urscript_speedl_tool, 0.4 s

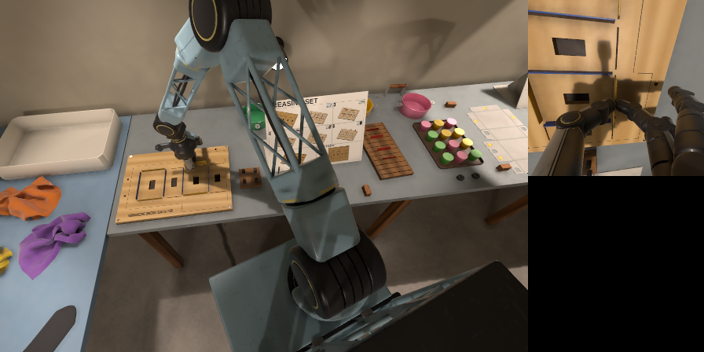R -298 866 654, 4 99 14, -14 -13 98, 0, tips 0 -12 175, 30 95 176, 0 8 177, -30 95 176. Base. Head -25 56. Camera 922, 0 83 56, 100 0 0

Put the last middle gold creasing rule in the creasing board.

speedl(in_tool([0.005, -0.004, 0.015, 0.00, 0.00, 0.00]), a=5)
rq_move(255)
set_thumb([0.000, 0.000, 0.000])
set_index([0.000, 0.000, 0.000])
set_middle([0.000, 0.000, 0.000])
set_ring([0.000, 0.000, 0.000])
set_base([0.000, 0.000, 0.000])
set_head([0.00, 0.00])
